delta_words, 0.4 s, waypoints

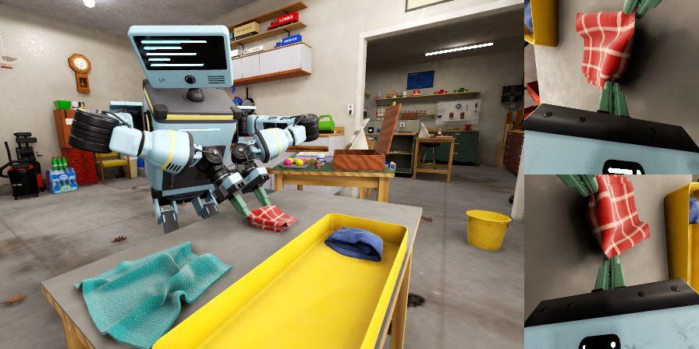R -58 261 749, 56 80 -21, 63 -57 -52, 2. L 8 261 841, 44 81 -40, -67 59 46, 2. Base. Camera 302, 0 18 98, 100 2 0

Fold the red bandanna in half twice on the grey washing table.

R left 33 down 22 away 25 tipnear 1 tipright 2 close 2 L left 33 down 21 away 25 tipnear 1 tipright 2 close 2 B500500500
